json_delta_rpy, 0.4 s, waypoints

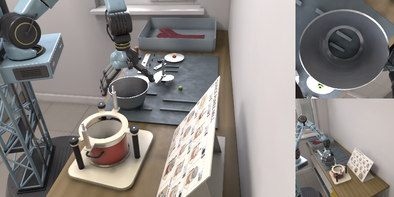R 488 -153 105, 0 0 -100, -99 -17 0, 152, tips 0 -111 164, 30 108 166, 0 108 167, -30 108 166. Base. Camera 494 -1171 711, 6 83 -56, 99 -12 -7

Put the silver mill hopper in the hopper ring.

{"arm": {"position": {"x": -0.2, "y": -2.0, "z": -10.0}, "rotation": {"roll": 0.1, "pitch": -0.1, "yaw": -0.3}, "thumb": {"thumb_x": 0.0, "thumb_y": 7.3, "thumb_z": 6.6}, "index": {"index_x": 0.0, "index_y": -8.0, "index_z": 6.5}, "middle": {"middle_x": 0.0, "middle_y": -9.6, "middle_z": 7.3}, "ring": {"ring_x": 0.0, "ring_y": -6.5, "ring_z": 5.7}}}
